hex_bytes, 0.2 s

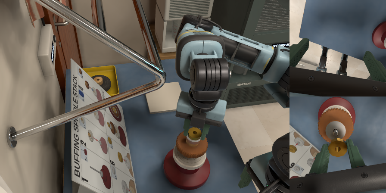R 143 609 454, 0 100 1, 96 0 -29, 35. L 239 552 226, 0 100 0, -34 0 94, 110. Base. Camera 828, 1 72 69, 100 -2 0

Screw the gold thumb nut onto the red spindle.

8337FE80C800800800FFB800800800800800800000800800800
